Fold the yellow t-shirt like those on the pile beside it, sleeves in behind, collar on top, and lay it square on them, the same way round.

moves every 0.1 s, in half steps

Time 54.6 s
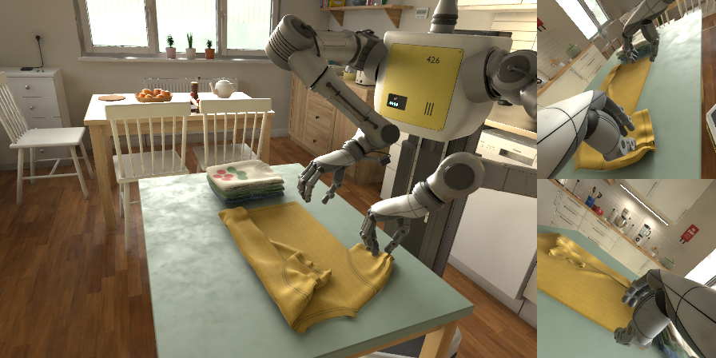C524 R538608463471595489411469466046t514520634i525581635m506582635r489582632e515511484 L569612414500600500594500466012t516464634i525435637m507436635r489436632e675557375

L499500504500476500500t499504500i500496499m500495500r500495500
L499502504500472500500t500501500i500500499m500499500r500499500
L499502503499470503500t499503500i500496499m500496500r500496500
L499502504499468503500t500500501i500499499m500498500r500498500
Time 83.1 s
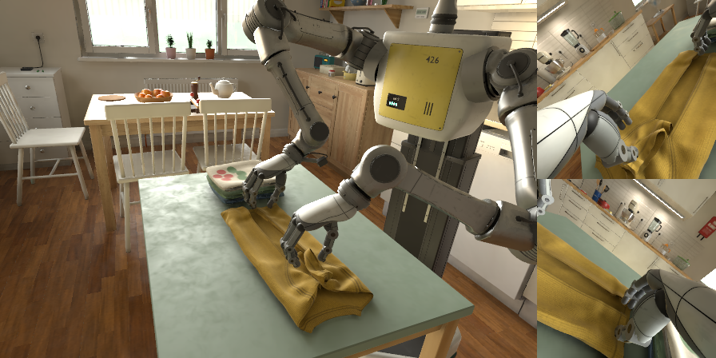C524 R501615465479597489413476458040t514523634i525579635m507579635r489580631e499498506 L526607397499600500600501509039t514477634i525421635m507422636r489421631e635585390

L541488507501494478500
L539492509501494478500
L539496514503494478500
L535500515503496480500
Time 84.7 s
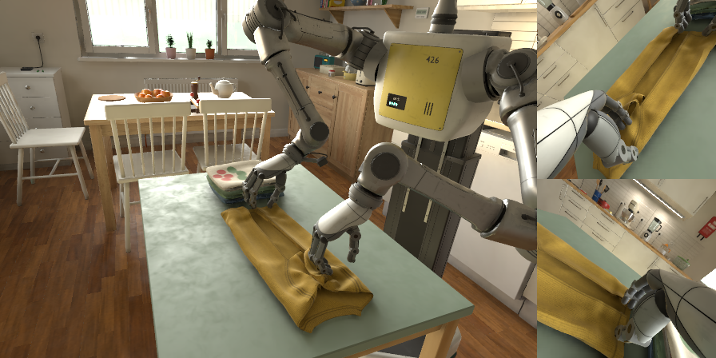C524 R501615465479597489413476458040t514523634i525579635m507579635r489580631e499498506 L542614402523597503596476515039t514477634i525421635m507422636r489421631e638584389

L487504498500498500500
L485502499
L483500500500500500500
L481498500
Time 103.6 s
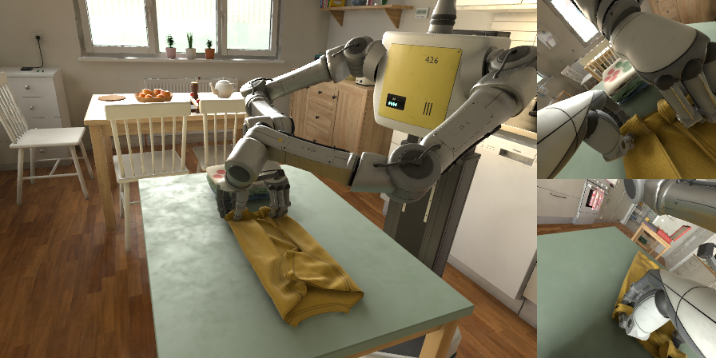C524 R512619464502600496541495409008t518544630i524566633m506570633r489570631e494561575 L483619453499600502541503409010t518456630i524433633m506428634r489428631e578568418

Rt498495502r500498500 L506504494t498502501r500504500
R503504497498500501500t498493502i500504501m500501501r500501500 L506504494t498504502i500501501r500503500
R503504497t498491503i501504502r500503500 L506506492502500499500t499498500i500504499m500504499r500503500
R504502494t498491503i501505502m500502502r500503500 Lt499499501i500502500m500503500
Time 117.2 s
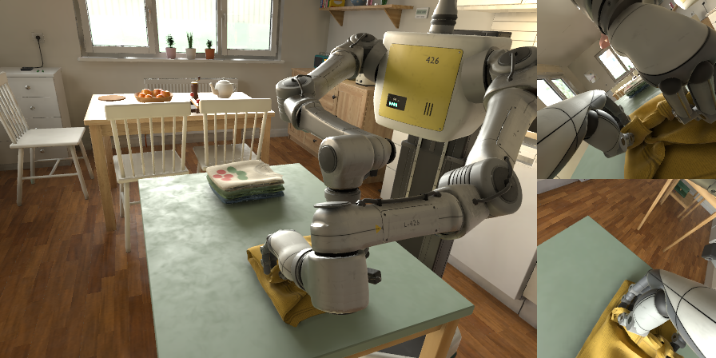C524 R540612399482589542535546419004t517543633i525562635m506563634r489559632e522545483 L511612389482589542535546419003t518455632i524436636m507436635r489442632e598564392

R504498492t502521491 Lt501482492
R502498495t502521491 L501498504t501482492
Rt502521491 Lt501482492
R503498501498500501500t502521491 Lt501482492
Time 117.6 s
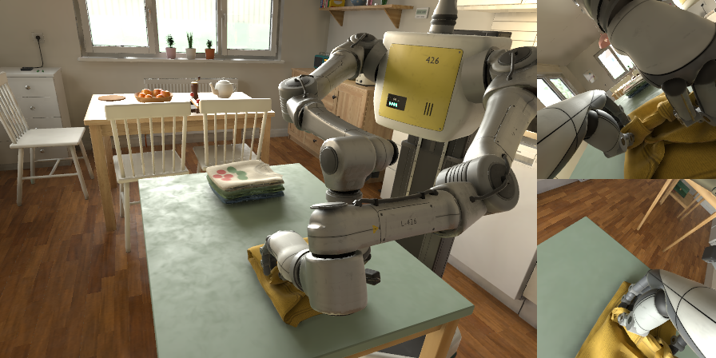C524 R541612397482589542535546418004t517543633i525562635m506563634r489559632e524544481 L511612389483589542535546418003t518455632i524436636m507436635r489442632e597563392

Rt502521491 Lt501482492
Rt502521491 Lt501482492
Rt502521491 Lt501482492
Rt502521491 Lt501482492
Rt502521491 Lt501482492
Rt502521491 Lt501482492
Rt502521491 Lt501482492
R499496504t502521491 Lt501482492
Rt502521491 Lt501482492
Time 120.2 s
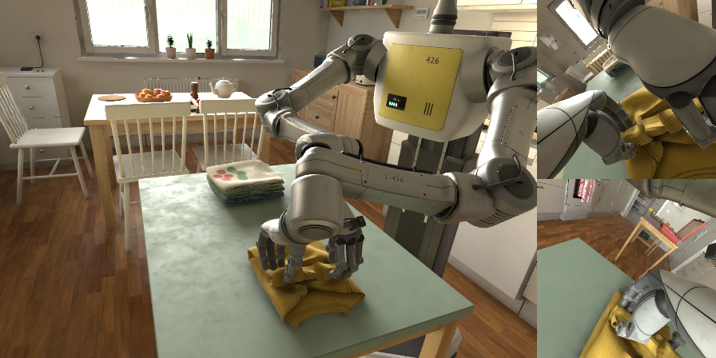C524 R541612396499600504539504408028t515529634i525572635m507572635r489573631e509558502 L512612390498600503539504408028t515472634i525427635m506427635r489426632e602563388

R496500508480500490500t499496500i500504500m500505500r500504500 L500496506480500490500t499504500i500496500m500496500r500496500
R498500507482500492500t500498500i500501500m500502500r500501500 L502498506482500492500t500502500i500499500m500498500r500498500
R496498506483500493500t499496500i500504500m500504500r500504500 L502498506483500495500t499505500i500496500m500496500r500496500
R499498504485500495500 L501498504486500497500
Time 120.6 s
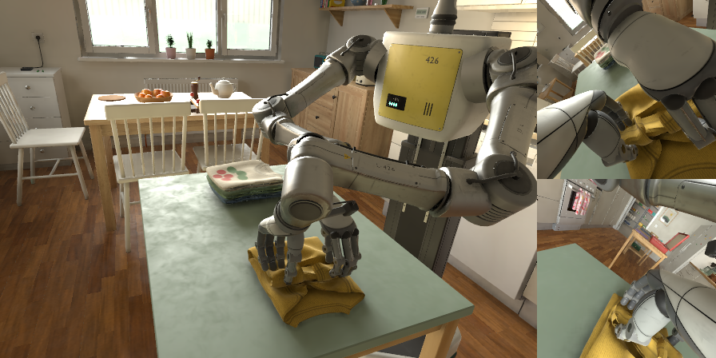C524 R541612397505599488539487409036t514525634i525577635m507577635r488578631e507564510 L512612390504599488539487409037t514476634i525423635m507423635r489422632e602562388

R501500502488500496500 L503498501490500495500
R500502500490500497500 L502498499492500496500t500501500
R501502497492500496500 L504500499492500496500
R501500497492500496500 L505500496493500498500
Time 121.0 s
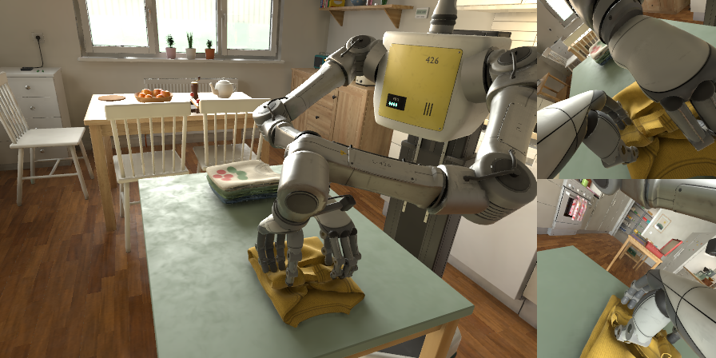C524 R541612396508598482538480410039t514523634i525579635m507579635r488579631e508568513 L513612389507598482538481410040t514477634i525421635m507422635r489421632e601561388

R502498495492500496500 L504500494495500498500
R504500494495500498500 L506500494495500498500
R506502492495500498500 L506500492
R506502492 L507500489
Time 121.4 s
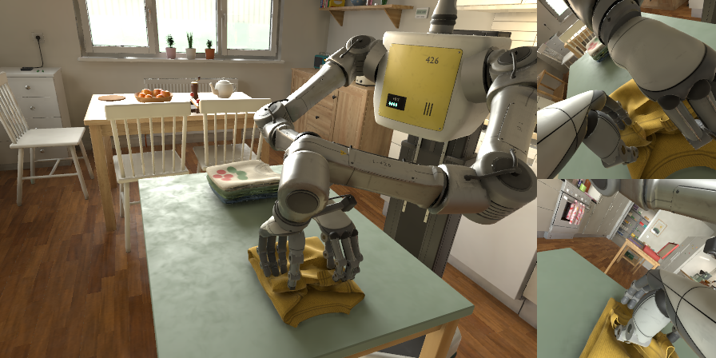C524 R542612394510597478538476411039t514523634i525579635m507579635r488579631e509569513 L514612387508598480538478410040t514477634i525421635m507422635r489421632e601561388

R507500489 L508500487
R508498487 L510498486497500499500
R507498485498500501500 L509498484
R507500485 L509498484
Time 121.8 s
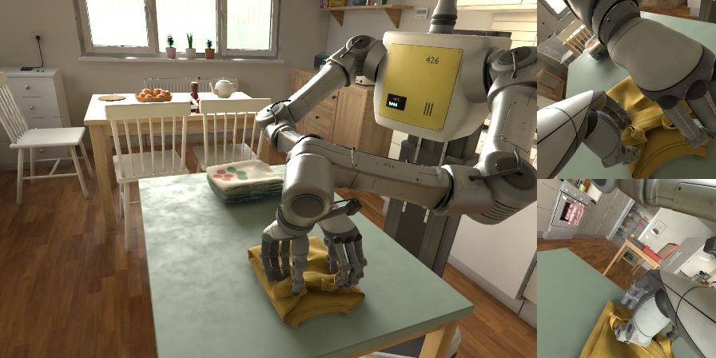C524 R543613390510597478538475411039t514523634i525579635m507579635r488579631e511569510 L515612383509597479538477410040t514477634i525421635m507422635r489421632e602560387

R509498484 L509500484
R509498484 L511498483
R507498485 L508498482
R507498485497500499500 L508498482
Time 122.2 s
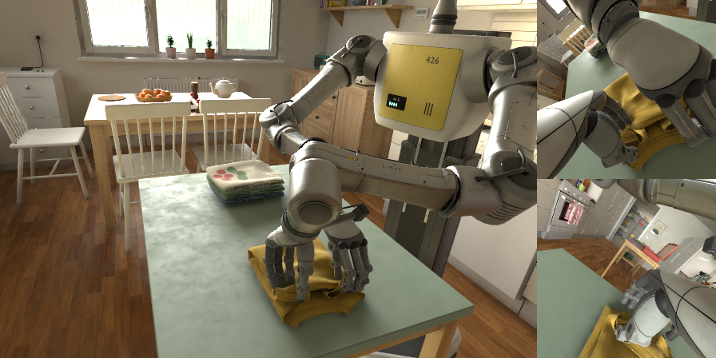C524 R544613387510597477538475411039t514523634i525579635m507579635r488579631e513569507 L517613379509597479538477410040t514477634i525421635m507422635r489421632e603560386

R507498485 L509498484
R508498487 L509498484497500499500
R508498487 L507498485
R509498488 L508496487
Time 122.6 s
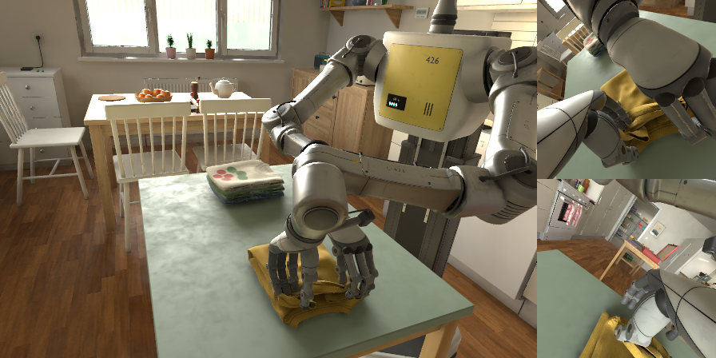C524 R546613383511597477538474411039t514523634i525579635m507579635r488579631e515568503 L519613375509597478538476410040t514477634i525421635m507422635r489421632e604559385

R505498490 L509496488
R505496490e505488485 L507498489
R504496492 L506498492
R502496495 L504498494
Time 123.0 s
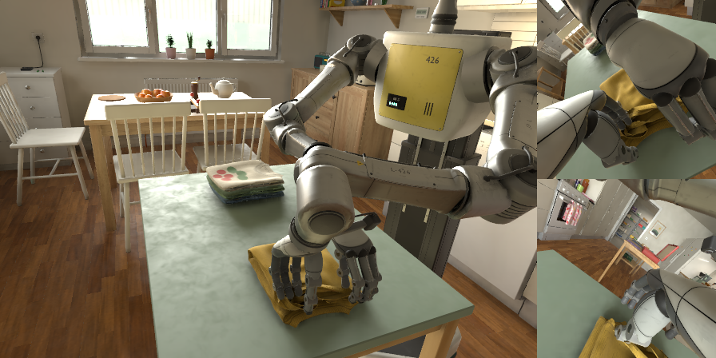C524 R547613380510597477538474411040t514523634i525579635m507579635r488579631e516567501 L520613372509597478538476411040t514477634i525421635m507422635r489421632e604558385

R504498499
L503498501
L501496502
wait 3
R503494501 L501496502
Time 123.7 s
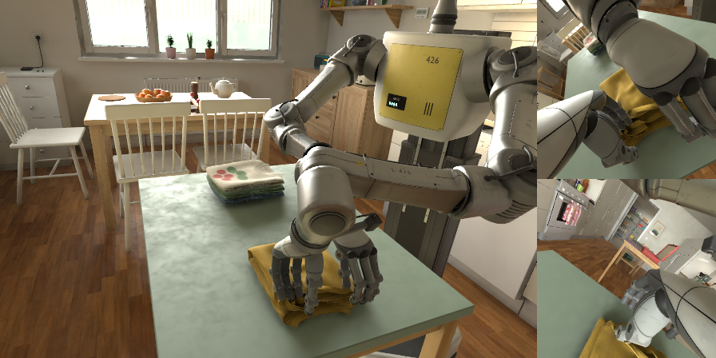C524 R547613380510597477538474411040t514523634i525579635m507579635r488579631e517567500 L520613371509597478538476411040t514477634i525421635m507422635r489421632e604558384

R503492501t500499500m500501500 L503494501
R504486499 L503488501
R504482499 L503484501501498502500
R503476501 L502482499
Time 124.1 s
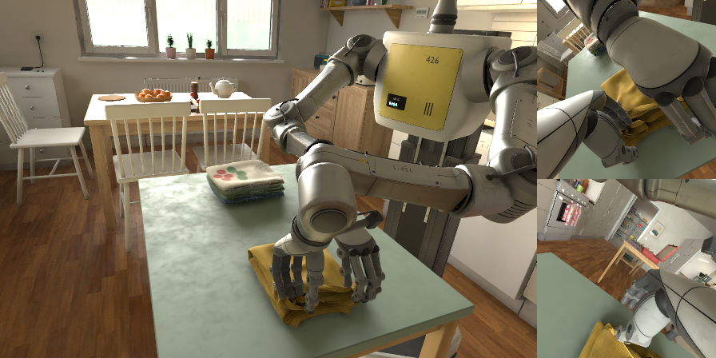C524 R548611379510597477538474411041t514522634i525579635m507579635r488579631e517566499 L520611371509597478538476411040t514477634i525421635m507422635r489421632e605557384

R499474504i500501500r500501500 L504480499502498499500
R496472508 L504478499502498499500
R492474513t500499500i500502500m500501500r500501500 L504478499
R487476522498500501500i500501500r500501500 L504478499501498502500
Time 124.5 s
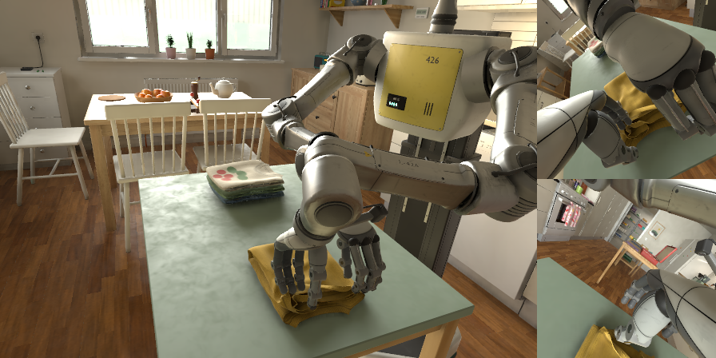C524 R547606380510597476538474411041t514522634i525579635m507580635r488580631e514564500 L521608370509597479539477411040t514477634i525421635m507422635r489421632e605556383

R481480530t500499500 L504478499
R477482538t500499500i500501500r500501500 L506480498500496500500
R471482542499502498500t500499500m500501500r500501500 L506480500
R466484548497502499500t500498500r500501500 L506482500500496500500
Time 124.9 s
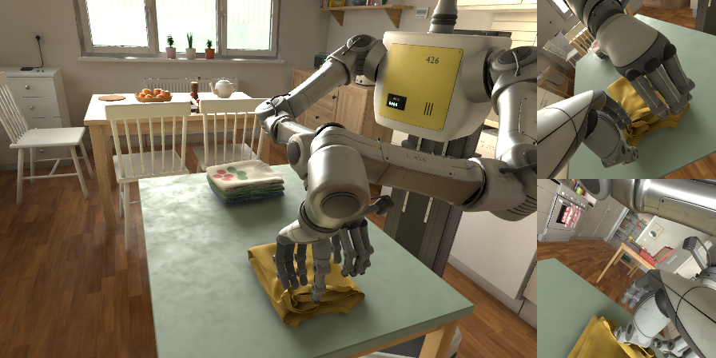C524 R543603386510596475538473411043t514521634i525581635m507580635r488581631e509564508 L521604369509597480541478412040t514477634i525421635m507422635r489421632e607555382

R462488554 L507484502500496500500
R460490559497500499500i500501500m500501500r500501500 L509484501500496500500
R458490562 L509484501500496500500
R458492562497500497500t500499500i500502500m500502500r500502500 L509486501502494499500
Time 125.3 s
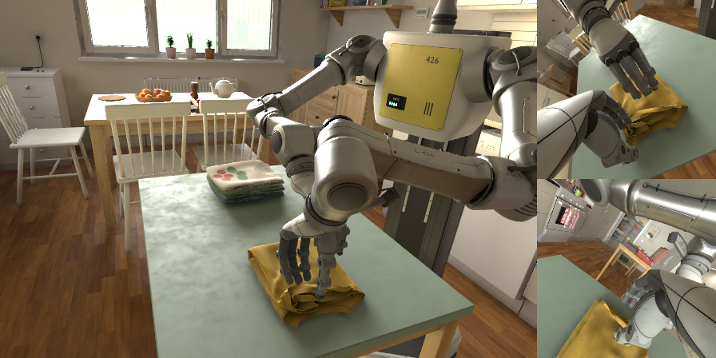C524 R533600398510596473536471411046t513520634i525582635m507582635r488582631e502564520 L523600369510598480544478413040t514477634i525421635m507422635r489421632e609554380

R457494562497502497500i500501500r500501500 L507488502
R457496562497502499500t500498500i500501500r500502500 L507488502500496500500
R458496562497502499500 L507490502500496500500
R460496559i500501500m499501500 L509490501501496502500
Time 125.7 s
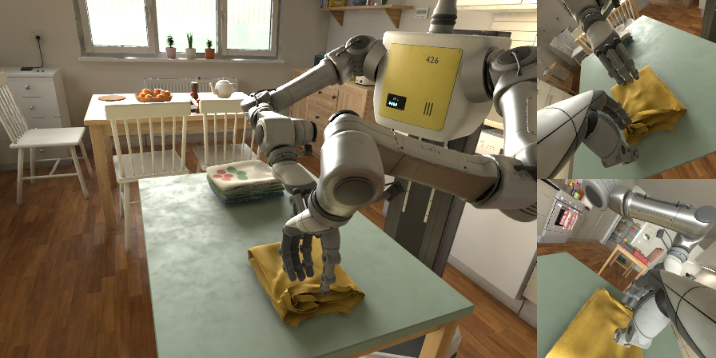C524 R524599411511595470535468412049t513518634i525583635m507583635r488584631e497564534 L524598369510598481547478414040t514477634i525421635m507422635r489421632e610554379

R461498557497500499500i500501500 L507492502501496502500
R465498551t500499500i500502500m500501500r500501500e482482549 L507492502500496500500
R469500545499500498500m500501500e486482543 L505492502500496500500
R476498539499500498500t500498500m500501500r500502500e489486536 L504494501
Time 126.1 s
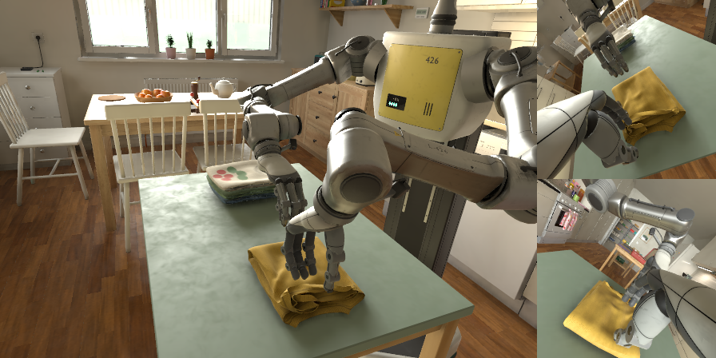C524 R516599421512594469534467412051t513517634i525585635m506584636r488585631e493562546 L526597369510598482549479416040t514477634i525421635m507422635r489421632e612554379

R479498531497502499500i500501500e494492530 L504494501500498500500
R485498522i500501500m500501500
R491498516t500499500m500501500
hold
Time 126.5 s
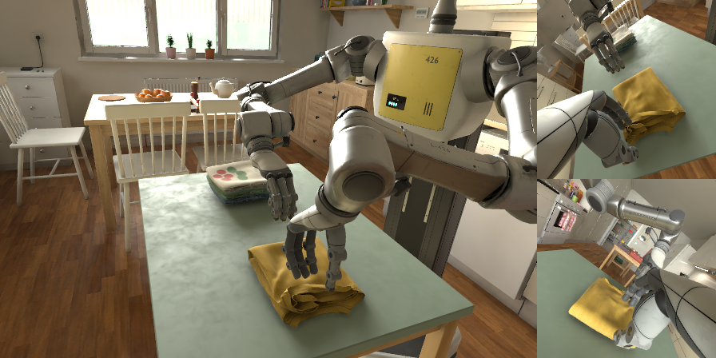C524 R512599426512594468533466412053t513516634i525586635m506586636r488586631e492560552 L526597369511598482550479416040t514477634i525421635m507422635r489421632e613554378

hold
hold
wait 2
R503500501 L503498501
hold
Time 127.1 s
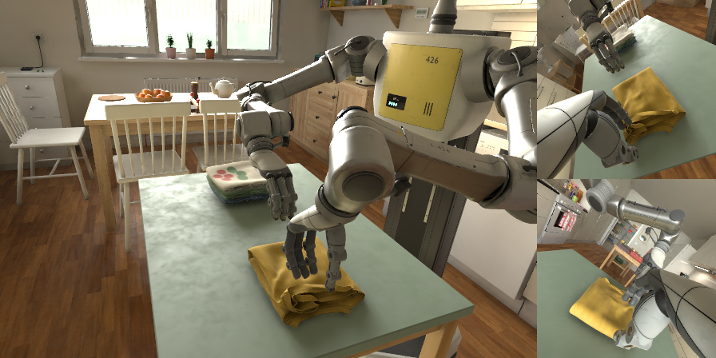C524 R512599426512594468533466412054t513516634i525586635m506586636r488586631e492560552 L526597369511598482550479416040t514477634i525421635m507422635r489421632e613554378

hold
hold
L500500506
R501498502t500501500i500499500m500499500r500499500 L498502513
R498498501499500498500 L497506522497504499500
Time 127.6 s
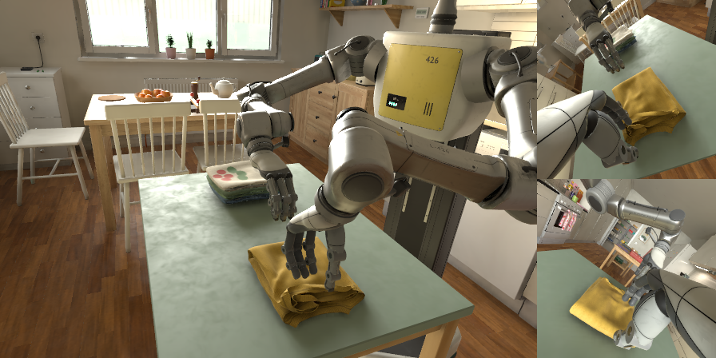C524 R512599426512594468533466412054t513516634i525586635m506586636r488586631e492560552 L526597369511598482550479416040t514477634i525421635m507422635r489421632e613555379

Rt500502500i500498500m500498500r500498500 L495508527497506499500
R498500501499498498500t500506500i500497500 L491512535497506499500
R496500501t500502500i500499500 L491514539497506499500
R494500502499500498500m500499500 L493518539497506499500
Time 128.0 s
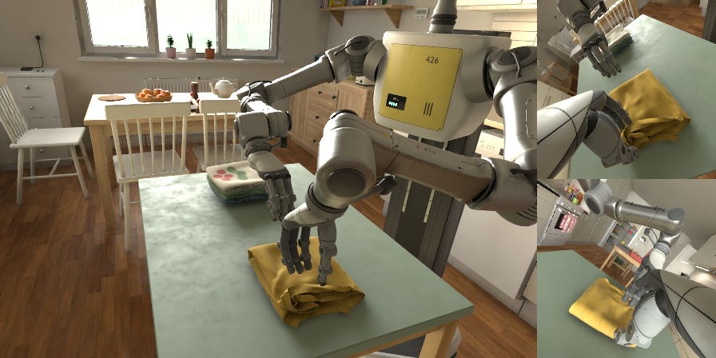C524 R511600426514594468534465413048t513520634i525583635m506584636r488585631e492560551 L524600376511597479546477414040t514477634i525421635m507422635r489421632e611557380

R494500502497500497500i500499500m500499500r500499500 L493520539499506498500
R496502499i500499500 L492522537
R494502500499498496500t500501500m500499500r500498500 L492522531500502500500
R494502500499498496500m500499500 L495524523
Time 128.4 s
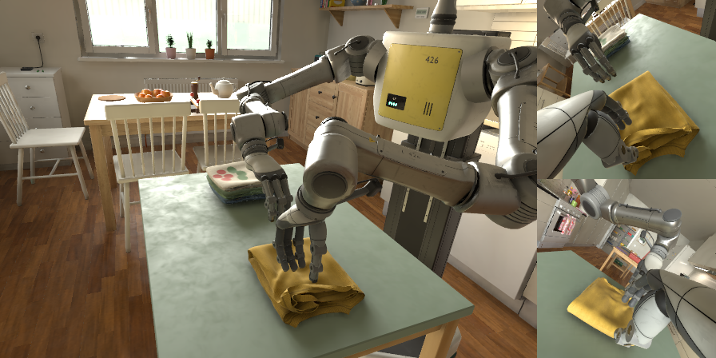C524 R510600426515593466533463413048t513519634i525583635m506583635r488584631e492560551 L522604382511597479543476413040t514477634i525421635m507422635r489421632e609560383

R494502500499498496500i500499500m500498500 L498524518
R494504500t500505499i500497499r500499500 L500522511e496506506
R493502498499498496500t500502500i500498500r500498500 L499520504
R493504498t500505500i500498500m500499500 L502518499
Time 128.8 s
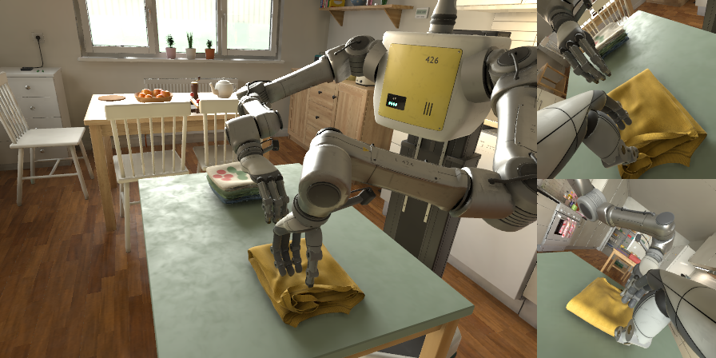C524 R508601425519592466533461414043t514522634i525580635m506581635r488582631e492560551 L521610385511597479543476413040t514477634i525421635m507422635r489421632e609562384

R493504498497500497500t500499500m500499500 L503516497
R493504498497500497500t500499500 L506512494
R491504499499498496500t500499500m500499500r500499500 L506508492
R494506500499498496500 L507504489
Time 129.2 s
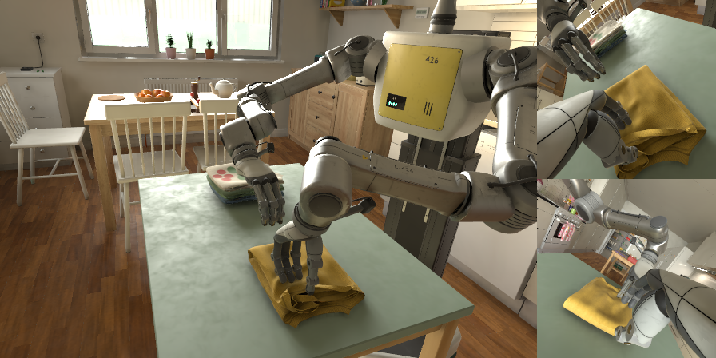C524 R506602425521591464533459415042t514522634i525580635m506580635r488581631e492561550 L522613384511597479543476413040t514477634i525421635m507422635r489421632e610563384

R494508500499498496500t500501500i500499500m500498500r500498500 L507500489
R494508500499500496500t500505500i500497500r500499500 L506498487
R493506498499500496500t500501500i500499500r500499500 L508496487
R495506498t500504500i500498500m500499500r500499500 L508496487
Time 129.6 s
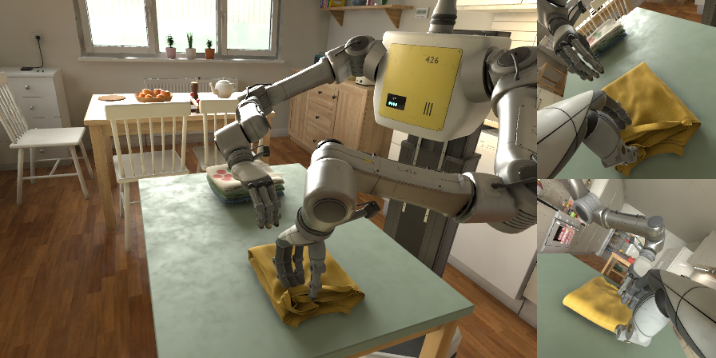C524 R504604424524590464532457416037t514525634i525578635m506578635r488579631e493562549 L523613381511597479543476413040t514477634i525421635m507422635r489421632e610562383

R495508498497498497500t500499500i500501500 L508496487
R495508498i500499500 L508496487
R495508498t500499500m500499500r500499500 L507498485
R497508497499500498500 L507500485
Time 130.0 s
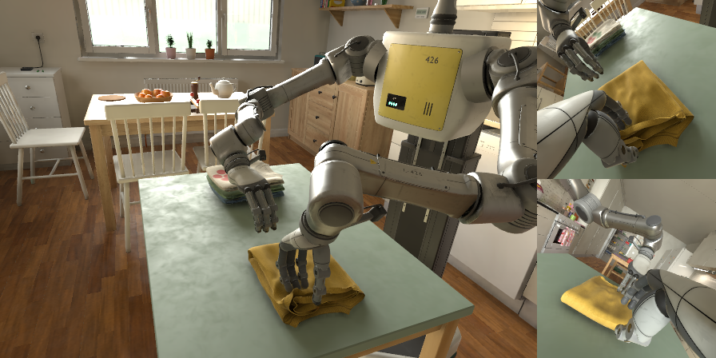C524 R503606423526589463532456416037t514524634i525577635m506578635r488578631e494564548 L524613378511597479543476413040t514477634i525421635m507422635r489421632e611562383

R499510498499498496500 L507502485
R499510498 L507504485
R499510498499500498500r500499500 L507504485
R497510497499500498500t500501500 L507502485
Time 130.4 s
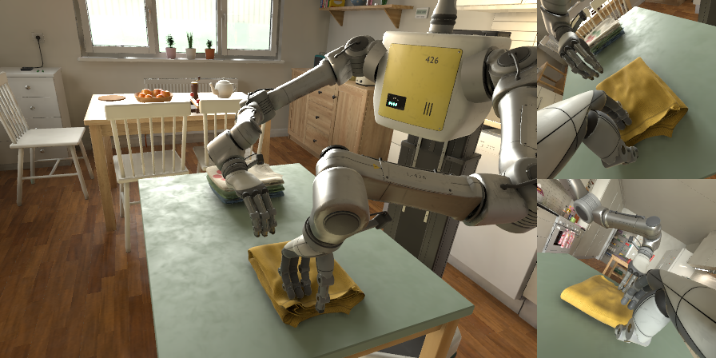C524 R502609422528588463532454417036t514524634i525577635m506577635r489577631e496566546 L525614374511597479543476413040t514477634i525421635m507422635r489421632e612561382

R499510498497498497500i500499500m500499500 L506502487
R499508498t500505499i500498500 L506498487
R499508498499500498500t500501500i500499500 L508496487
R499508498499500498500 L509490488
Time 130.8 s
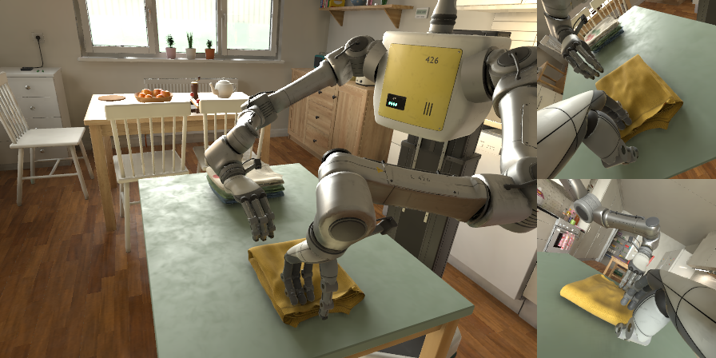C524 R502611421530587462532453418032t515527634i525575635m506576635r489577631e497569545 L526614371511597479543476413040t514477634i525421635m507422635r489421632e612561382

R501510497499500496500r500499500 L509486490
R502508499m500499500 L509478490
R502508499499498498500t500501500i500499500 L510472492501496502500
R502506499 L510466492503492501500
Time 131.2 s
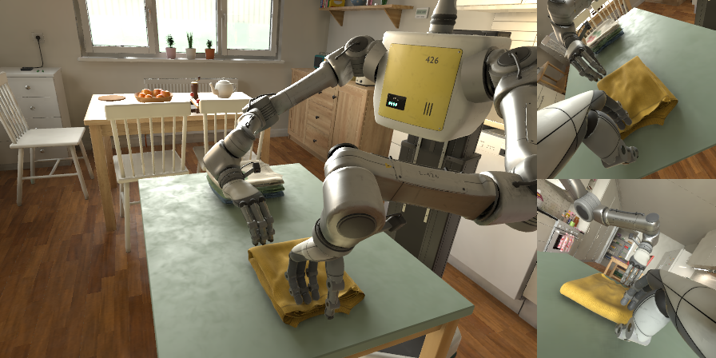C524 R502613421532586461531452418033t515526634i525575635m506575635r489576631e498570543 L528610368511597479544476413040t514477634i525421635m507422635r489421632e614559380

R502506499497500499500r500499500 L510464492503488501500
R502506499497500499500 L509464495503488503500
R502504499m500499500 L509464497505486502500
R502502499499500498500 L509466497505486502500
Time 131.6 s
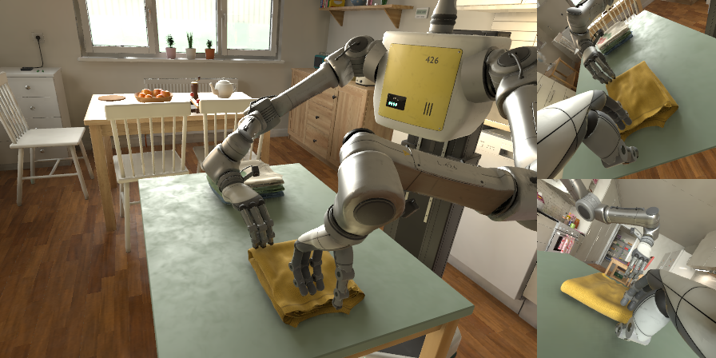C524 R502615420533586460531450419032t515527634i525574635m506575635r489575631e500572542 L530603367511598482552479417040t514477634i525421635m507422635r489421632e617557378

R500502500t500501500i500499500 L509472497505488502500
Rt500504499i500498500m500499500r500496500 L506478498503492503500
Rt500501500i500499500r500499500 L504484501503494501500
R503498501
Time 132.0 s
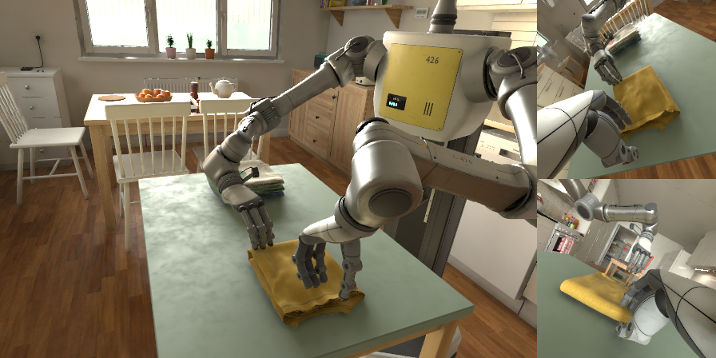C524 R502616420534585460531450419028t515529634i525573635m506574635r489572631e500572542 L531599366510598486558483420040t514477634i525421635m507422635r489421632e620556377

Rr500502500
L501498502
hold
hold
L501496504500498500500
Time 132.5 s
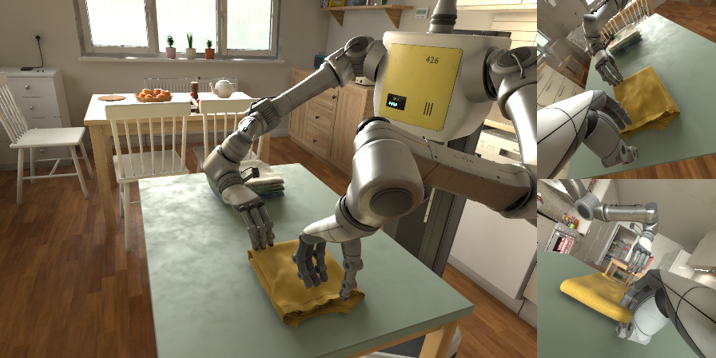C524 R502616420534585460531450419030t515528634i525573635m506573635r489574631e500572542 L531599366511598486558483421040t514477634i525421635m507422635r489421632e620556377

R501500502 L503496503500494500500
R501500502497498499500 L506494504503490501500
R501500502 L506494504505488502500
R503502501496500499500 L508494506505484502500
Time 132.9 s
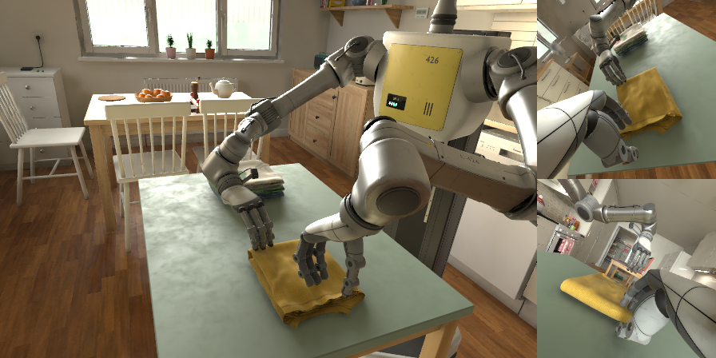C524 R502616420535585459531449420030t515528634i525573635m506573635r489574631e501573541 L532598367510599489564485425040t514477634i525421635m507422635r489421632e622557376

R502502499 L511492507505480502500
R502502499497500499500 L512490509507478502500
R504502499 L512490510507476502500
R504504499 L513492512508472504500
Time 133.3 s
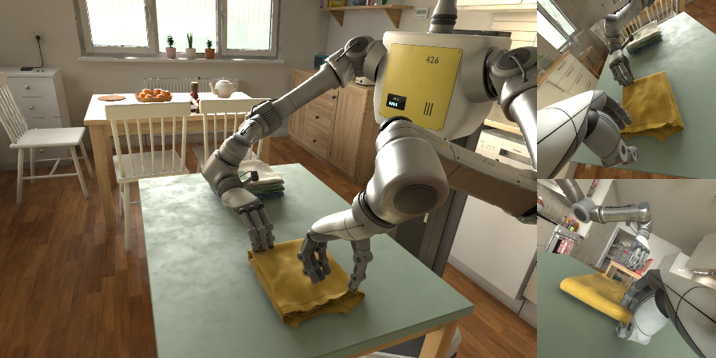C524 R502617419535584458531447421029t515528634i525573635m506573635r489574631e502574541 L534596369510599496576489436040t514477634i525421635m507422635r489421632e627559376

L515490514508470504500
R501500497t500499500 L516490515508472504500
R503500497 L516490515508472504500
R503500497 L518494519508472506500
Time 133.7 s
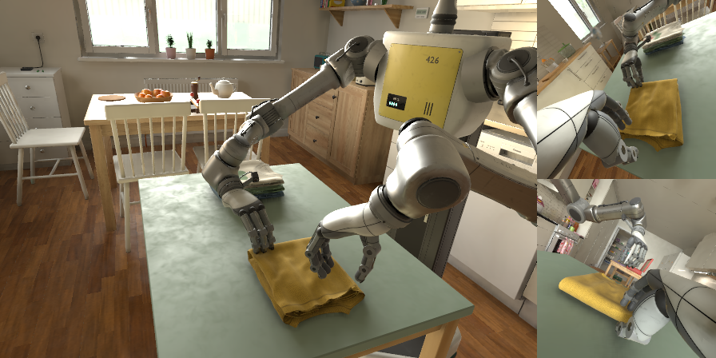C524 R503617418535584458531447421028t515529634i525573635m506573635r489574631e502575540 L537595372507600503588495453040t514477634i525421635m507422635r489421632e635563376

R503502497t500498500 L518494521506472506500
R503502497 L519494523506474504500
R503500497 L518494526504476505500
R505500496t499497501 L518496527504476505500
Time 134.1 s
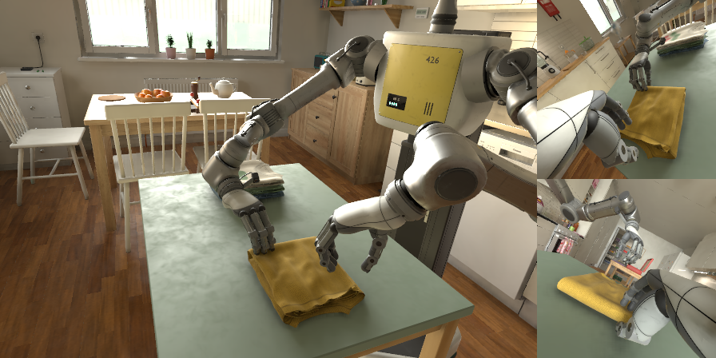C524 R503617417535584458531448421028t515529634i525573635m506573635r489574631e502575539 L540594377502600508596500471040t514477634i525421635m507422635r489421632e644568377

R504500494 L519498529505476507500m500499500r500499500
R504500494 L520500531505474507500
R505500496t499496501 L520502531503472508500
R505500496 L520502533503472509500
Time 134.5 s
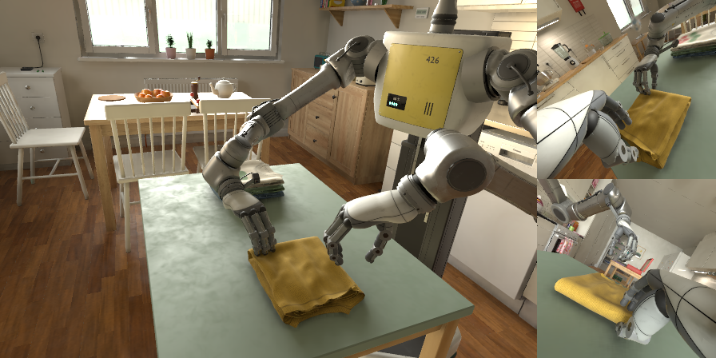C524 R503617416535584458531448421029t515528634i525573635m506573635r489574631e502575538 L544594383495599510599506491040t514477634i525421635m507421635r489420632e653573380

R505500496 L518502534503472509500t500501500i500499500
R505502496 L518504532503472509500
R505502496 L516506533503472509500
R503500497 L515506531503472509500
